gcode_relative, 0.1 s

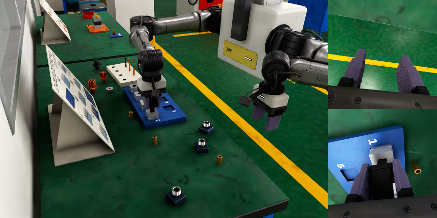R 521 30 82, 0 0 -100, 99 -15 0, 33. L 322 391 149, 0 0 -100, -14 -99 0, 52. Base. Camera 951 906 630, -42 -76 -51, -88 48 0

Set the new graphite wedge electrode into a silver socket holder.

T1 G91 G1 X0.3 Y-0.2 Z-2.6 A0.0 B0.0 C0.0 S0.0
